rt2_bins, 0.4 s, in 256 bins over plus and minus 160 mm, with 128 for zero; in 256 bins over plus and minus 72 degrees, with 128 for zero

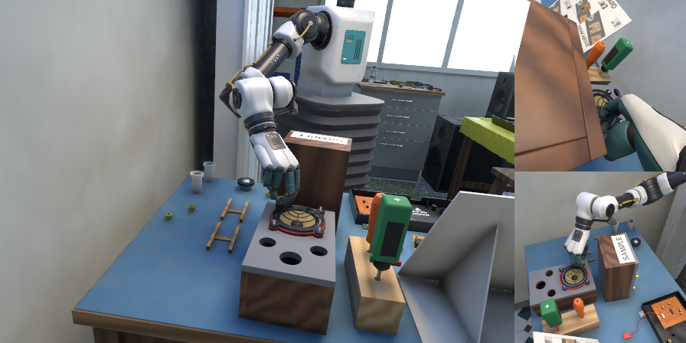R 506 -491 138, -1 0 -100, 98 19 -1, 14, tips 14 33 123, 24 65 126, 6 60 123, -9 43 56, -22 42 51. Base. Camera 1092 -833 456, -84 41 -36, 41 91 7

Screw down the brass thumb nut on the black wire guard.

0 129 126 128 128 129 188 218 128 128 128 128 127 128 128 128 128 128 128 128 128 128 128 128 128 128
